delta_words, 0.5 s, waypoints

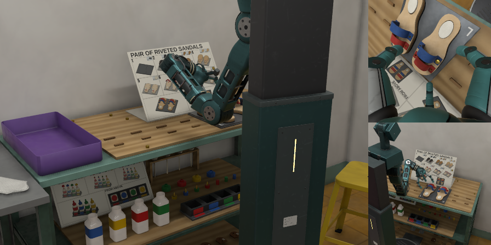R 90 536 1873, 41 87 29, -70 50 -52, 121, tips 0 -69 153, 59 34 150, -59 34 150. Base. Camera 636, 0 32 95, 100 1 0

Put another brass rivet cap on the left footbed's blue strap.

R left 73 up 2 near 69 tipnear 14 ccw 29 tipleft 6 close 44t500511499i475486495m525486495 B500500500
